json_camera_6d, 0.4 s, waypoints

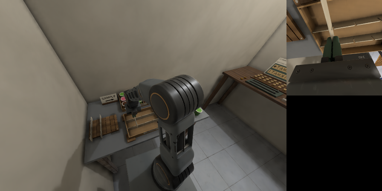R -68 132 670, -1 72 70, 94 -23 25, 1. Camera 662, 0 -72 -70
{"arm": {"position": [-0.068, 0.132, 0.670], "rotation": [-0.338, -0.656, 0.674, 0.941, -0.230, 0.248], "gripper": 0.001}}

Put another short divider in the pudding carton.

{"arm": {"position": [0.051, 0.126, 0.690], "rotation": [-0.338, -0.656, 0.675, 0.941, -0.234, 0.244], "gripper": 0.003}}
